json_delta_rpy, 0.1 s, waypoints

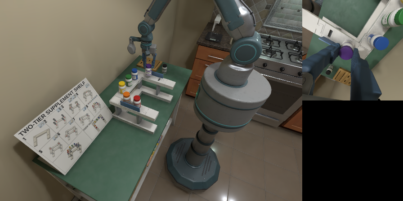R 536 26 244, 0 0 -100, 96 29 -1, 34. Base. Camera 124 814 844, 29 -63 -72, -89 -45 4

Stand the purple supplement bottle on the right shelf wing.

{"arm": {"position": {"x": -0.6, "y": -0.4, "z": -1.6}, "rotation": {"roll": 0.0, "pitch": -0.1, "yaw": 0.0}, "grip": 0.27}, "base": {"forward": 0.3, "left": -0.2, "turn_left": 0.0}}
